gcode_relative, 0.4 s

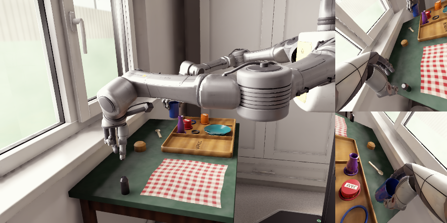R 710 -237 865, 0 0 -100, 77 64 0, 51, tips 13 17 134, 26 85 135, 6 84 135, -11 46 61. L 711 431 902, 0 -1 -100, -64 76 -1, 42, tips 14 -22 134, 26 -80 135, 6 -80 135, -11 -43 72. Base. Camera 358 1071 1242, 27 -92 -29, -96 -27 -5

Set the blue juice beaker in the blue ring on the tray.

T1 G91 G1 X-70.5 Y-23.1 Z-6.7 A0.2 B-0.1 C0.0 S36.5
T2 G91 G1 X-0.3 Y-0.2 Z0.3 A0.0 B0.0 C0.0 S42.4
